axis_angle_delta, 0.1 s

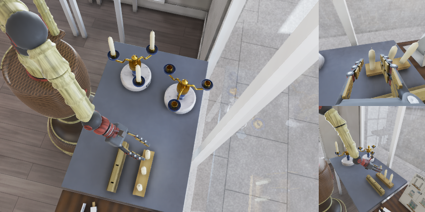R 641 -185 125, 81 0 -58, 1 -100 1, 57. Camera 762 -411 1247, -11 38 -92, 92 39 5

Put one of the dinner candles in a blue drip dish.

position: 2.0 0.0 -1.4; rotation: -0.29 -0.63 -0.72 0.2; gripper: 3.1
